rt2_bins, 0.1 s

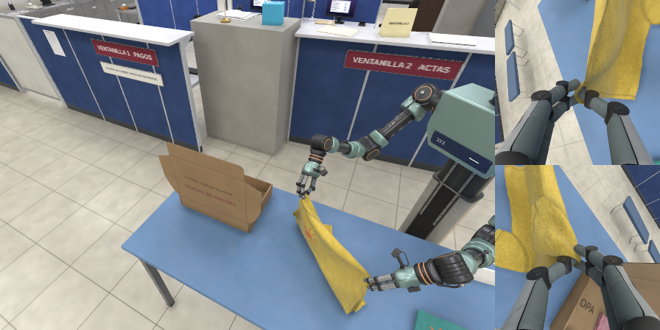R 703 -193 291, 56 41 -72, 82 -14 56, 0, tips 0 -6 145, 12 3 147, -12 0 145. L 702 207 264, 56 -41 -72, -81 -14 -56, 0, tips 0 8 146, 12 -4 148, -12 -1 146. Base. Camera 1208 374 1122, -30 -68 -67, -91 42 -2

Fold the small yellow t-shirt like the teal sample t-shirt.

0 128 128 128 128 128 128 255 128 128 128 128 128 128 128 128 128 128 128 128 128 128 128 255 128 128 128 128 128 128 128 128 128 128 128 128
